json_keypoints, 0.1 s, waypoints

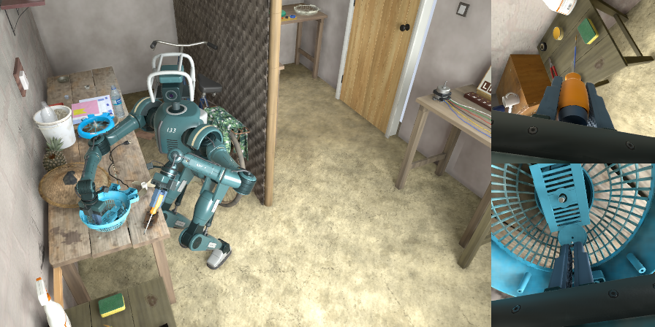R 563 8 83, 0 0 -100, -37 93 0, 5. L 446 332 308, 71 12 -69, -68 -14 -72, 30. Base. Camera 1021 1305 1349, -59 -52 -62, -65 76 -1
{"right": {"points": [562.9, 7.6, 203.1, 567.6, -3.9, 83.1, 558.5, 19.2, 83.1]}, "left": {"points": [361.0, 317.5, 390.9, 429.2, 328.8, 289.6, 463.2, 335.6, 325.6]}, "base": [0.0, 0.0, 0.000]}

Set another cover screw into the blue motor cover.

{"right": {"points": [561.6, 7.5, 198.0, 566.4, -4.3, 78.0, 557.1, 19.5, 78.0]}, "left": {"points": [361.2, 318.5, 391.6, 439.3, 330.8, 300.7, 453.0, 333.5, 315.1]}, "base": [0.0, 0.6, 0.001]}
